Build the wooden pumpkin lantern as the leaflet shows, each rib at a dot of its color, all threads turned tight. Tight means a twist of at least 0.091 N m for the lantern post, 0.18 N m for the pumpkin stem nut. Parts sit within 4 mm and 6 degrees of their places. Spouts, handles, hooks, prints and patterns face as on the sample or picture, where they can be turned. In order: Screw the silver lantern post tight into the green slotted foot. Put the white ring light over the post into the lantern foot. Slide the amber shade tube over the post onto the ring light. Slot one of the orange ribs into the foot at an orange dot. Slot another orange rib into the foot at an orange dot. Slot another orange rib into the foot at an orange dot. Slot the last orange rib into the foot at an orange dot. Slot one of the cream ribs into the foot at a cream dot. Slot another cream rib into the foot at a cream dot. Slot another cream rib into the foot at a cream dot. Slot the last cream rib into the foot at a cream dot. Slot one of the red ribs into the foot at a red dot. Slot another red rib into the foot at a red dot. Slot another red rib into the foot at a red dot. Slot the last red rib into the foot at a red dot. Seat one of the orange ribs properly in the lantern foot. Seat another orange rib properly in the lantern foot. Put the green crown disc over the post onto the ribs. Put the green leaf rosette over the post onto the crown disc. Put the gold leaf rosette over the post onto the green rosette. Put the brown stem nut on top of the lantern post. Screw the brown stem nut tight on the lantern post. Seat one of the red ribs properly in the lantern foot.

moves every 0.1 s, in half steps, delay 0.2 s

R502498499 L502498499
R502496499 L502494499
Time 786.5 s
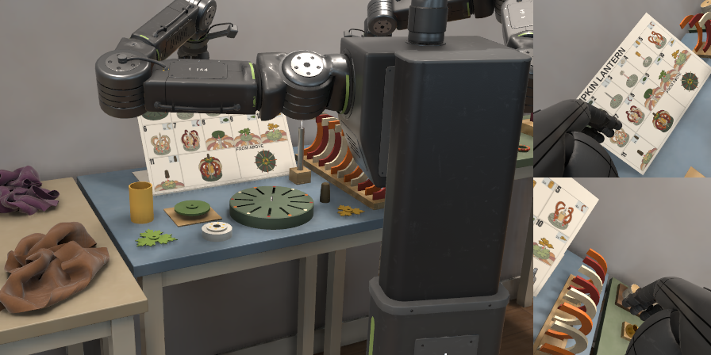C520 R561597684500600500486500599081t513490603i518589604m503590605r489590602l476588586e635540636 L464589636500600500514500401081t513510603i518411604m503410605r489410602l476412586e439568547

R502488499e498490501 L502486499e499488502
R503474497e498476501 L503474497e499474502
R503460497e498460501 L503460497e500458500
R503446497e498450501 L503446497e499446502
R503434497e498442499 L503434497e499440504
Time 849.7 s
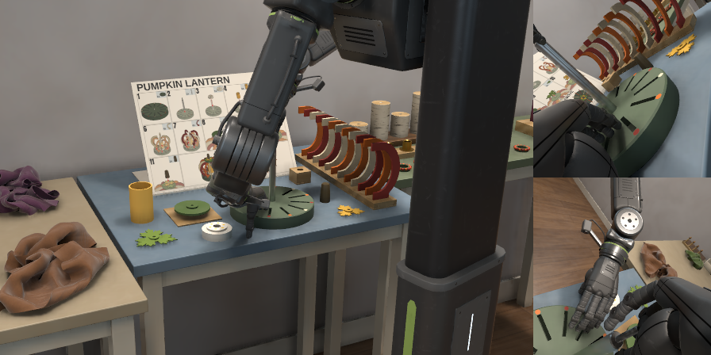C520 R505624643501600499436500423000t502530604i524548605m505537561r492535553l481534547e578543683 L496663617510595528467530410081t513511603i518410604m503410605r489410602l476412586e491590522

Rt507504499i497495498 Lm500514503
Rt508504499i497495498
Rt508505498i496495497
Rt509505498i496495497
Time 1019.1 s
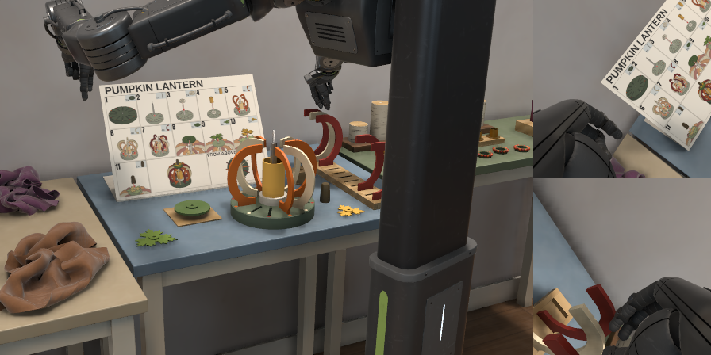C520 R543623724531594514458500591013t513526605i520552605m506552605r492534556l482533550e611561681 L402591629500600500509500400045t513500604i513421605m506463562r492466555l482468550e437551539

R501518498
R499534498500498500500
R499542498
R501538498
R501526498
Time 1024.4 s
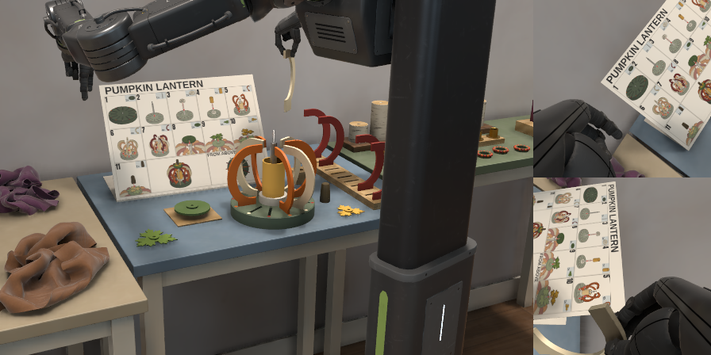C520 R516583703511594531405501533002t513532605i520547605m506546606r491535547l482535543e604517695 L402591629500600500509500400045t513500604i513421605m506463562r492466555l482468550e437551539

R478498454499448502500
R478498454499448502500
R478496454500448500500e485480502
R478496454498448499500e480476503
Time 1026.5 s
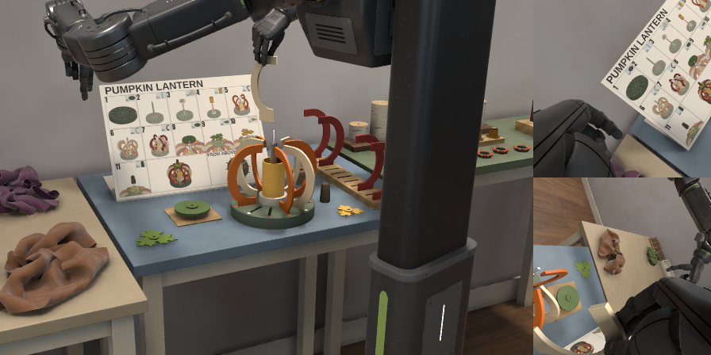C520 R500582672477595520435500424002t513532605i520547605m506546606r491536547l482535543e591512696 L402591629500600500509500400045t513500604i513421605m506463562r492466555l482468550e437551539

R494498469500468500500
R491498458500456500500
R489498451500450500500
R487496451500448500500e454522501
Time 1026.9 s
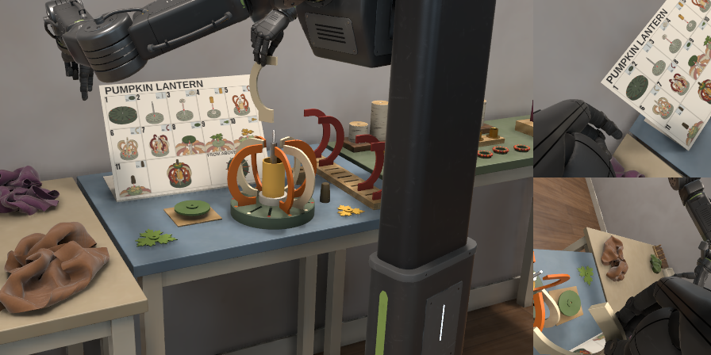C520 R499582670475595518442500418002t513532605i520547605m506546606r491536547l482535543e590514696 L402591629500600500509500400045t513500604i513421605m506463562r492466555l482468550e437551539

R487496451500448500500
R487496451498448499500
R488498449498448499500
R488498449498448499500
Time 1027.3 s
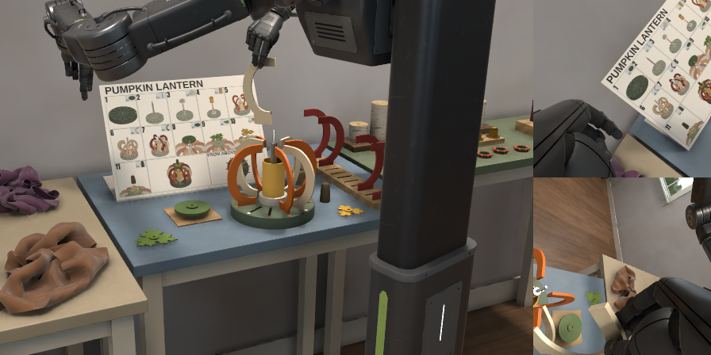C520 R496581662471595511467501406002t513532605i520547605m506546606r491536547l482535543e584517697 L402591629500600500509500400045t513500604i513421605m506463562r492466555l482468550e437551539

R490498449500448500500
R492496450500448500500e440512491
R494496448500448500500e438510490
R495496446500448500500e437506486
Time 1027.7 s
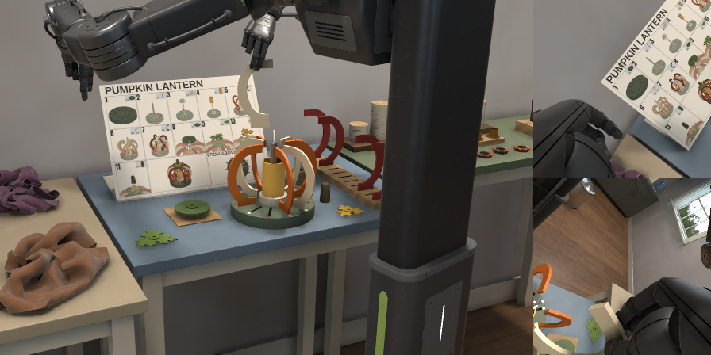C520 R494581654470595502494500400002t513532605i520547605m506546606r491536547l482535543e576521696 L402591629500600500509500400045t513500604i513421605m506463562r492466555l482468550e437551539

R497496447500448500500
R499496446500448500500
R499498446501448498500
R499498446501448498500
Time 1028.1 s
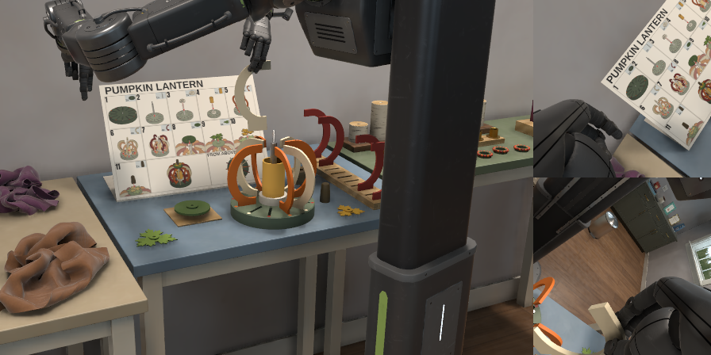C520 R493581646471595494523500403002t513532605i520547605m506546606r491536547l482535543e567522694 L402591629500600500509500400045t513500604i513421605m506463562r492466555l482468550e437551539

R499498446500448500500
R499498446500448500500e431494472
R501498446500448500500t500512496i498494497e433482466
R501496446500448500500e431478463
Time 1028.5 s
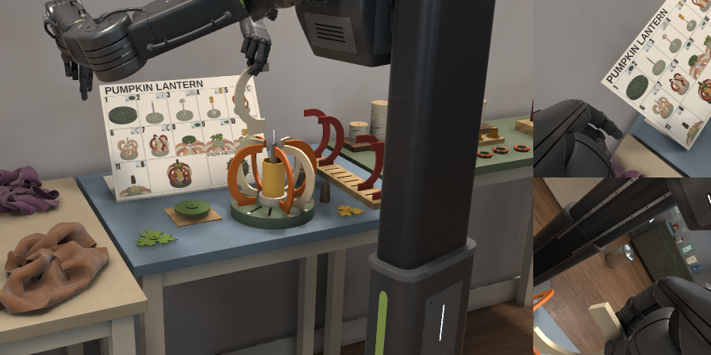C520 R493581637474596486549500413002t513532605i520547605m506546606r491536547l482535543e558523691 L402591629500600500509500400045t513500604i513421605m506463562r492466555l482468550e437551539

R501498446500448500500e433474460
R502508451502452501500e435480458
R502524459502458499500e443496460
R503558474500470500500e456518471
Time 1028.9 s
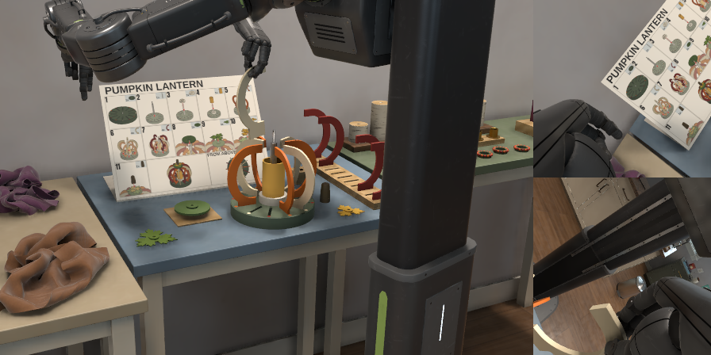C520 R492581629479596479571500430002t513532605i519546605m506546606r491536547l482535543e547520686 L402591629500600500509500400045t513500604i513421605m506463562r492466555l482468550e437551539

R508592488500482500500
R510620501
R512636508e488580484
R514642510e494584484
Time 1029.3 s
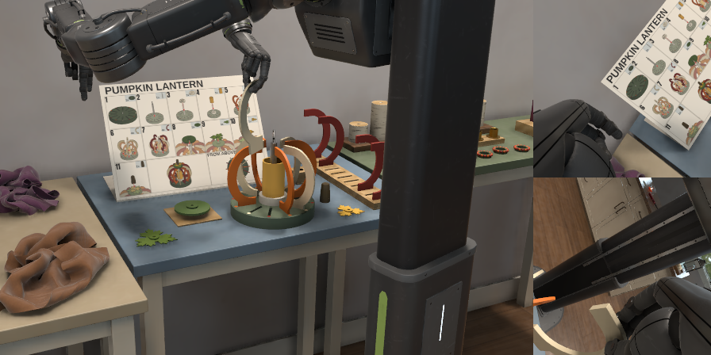C520 R492590624483596477582500442002t513532605i519546605m506546606r491536547l482535543e540522680 L402591628500600500509500400045t513500604i513421605m506463562r492466555l482468550e437551539

R514638510e493582479
R511618505e494572477
R509592505e495558480
R508558502e498536487
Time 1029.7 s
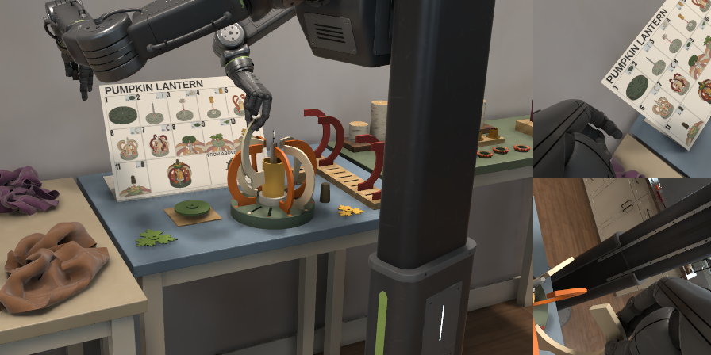C520 R494612626484596476582500443002t513532605i519546605m506546606r491536547l482535543e539534678 L402591629500600500509500400045t513500604i513421605m506463562r492466555l482468550e437551539

R506530502
hold
hold
hold
